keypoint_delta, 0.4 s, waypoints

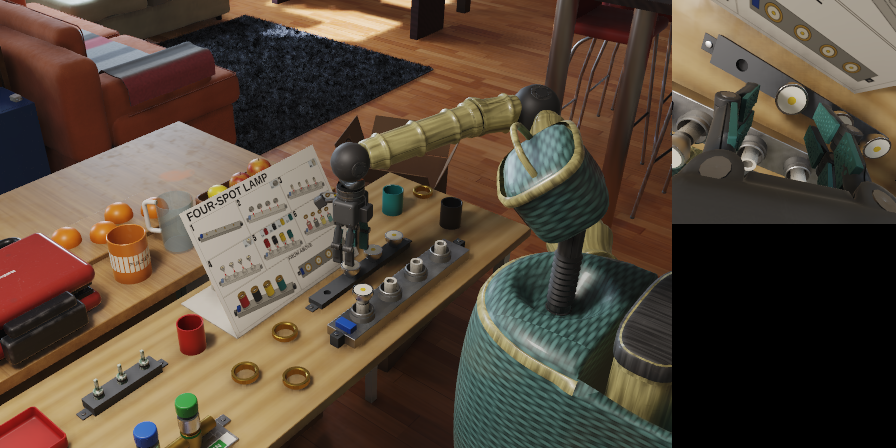R 27 1021 1490, 1 100 0, 46 0 89, 65. Base. Camera 1120, 0 54 84, 100 1 0

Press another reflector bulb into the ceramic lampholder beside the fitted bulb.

R499509507499500501499500501 B500500500
